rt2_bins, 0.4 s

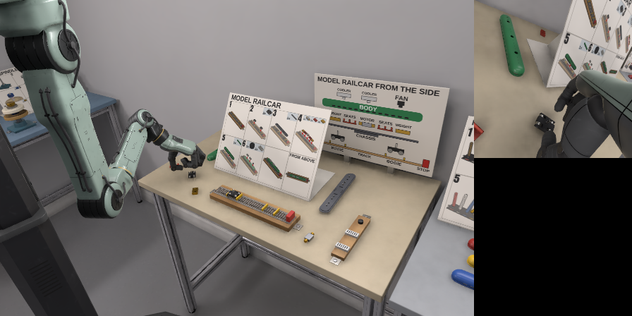R 432 164 34, 0 0 -100, 83 -55 0, 24, tips 22 26 129, 23 86 130, 8 52 90, -13 48 80. Base. Camera -63 -879 723, 49 71 -51, 78 -62 -12

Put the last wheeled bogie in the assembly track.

0 132 125 117 126 129 128 202 128 128 128 128 128 128 128 128 128 128 128 128 128 128 128
